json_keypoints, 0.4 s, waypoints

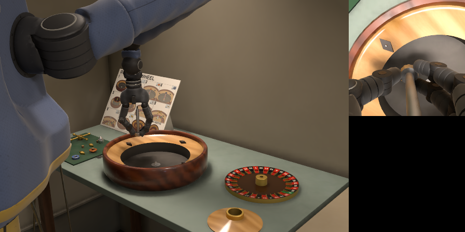R 650 -217 129, 1 -2 -100, 22 -97 2, 15, tips 0 -19 176, 15 18 178, -15 19 178. Base. Camera -903 -731 716, 93 22 -31, 22 -98 -3
{"arm": {"points": [648.6, -215.2, 248.9, 645.9, -200.1, 128.5, 653.7, -234.6, 129.2], "thumb": [0.0, -19.1, 176.1], "index": [15.2, 18.3, 177.8], "middle": [-15.2, 19.2, 178.2]}, "base": [0.0, 0.0, 0.000]}

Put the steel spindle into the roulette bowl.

{"arm": {"points": [581.8, -318.4, 213.9, 579.9, -310.9, 93.7, 584.5, -331.3, 94.2], "thumb": [0.0, 3.8, 165.8], "index": [15.2, -1.1, 170.1], "middle": [-15.2, -1.6, 169.7]}}
